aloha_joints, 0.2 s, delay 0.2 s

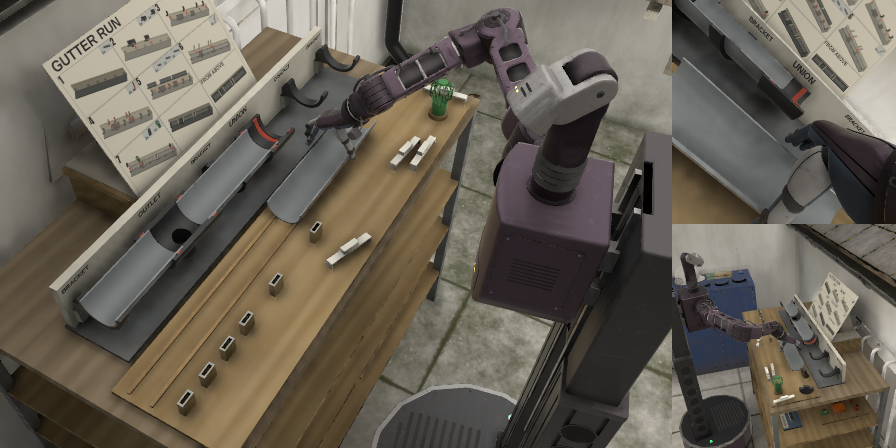R joints 100 75 -123 112 46 -48 70, 479 -340 60, 0 0 -100, 98 -20 0, 81, tips 12 -16 100, 17 91 103, 3 95 103, -10 95 99, -24 92 83. Torso joints 675. Base. Camera 150 750 1116, 18 -63 -75, -96 -29 2
[1.751, 1.316, -2.141, 1.959, 0.806, -0.845, 1.215, 1.00, 0.012, -0.016, 0.100, 0.017, 0.091, 0.103, 0.003, 0.095, 0.103, -0.010, 0.095, 0.099, -0.024, 0.092, 0.083, 0.675, 0.000, 0.000, 0.000]

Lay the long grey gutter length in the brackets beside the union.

[1.718, 1.305, -2.144, 1.946, 0.771, -0.823, 1.245, 1.00, 0.013, -0.016, 0.100, 0.018, 0.095, 0.101, 0.003, 0.095, 0.103, -0.010, 0.095, 0.099, -0.023, 0.093, 0.082, 0.675, 0.000, 0.000, 0.000]
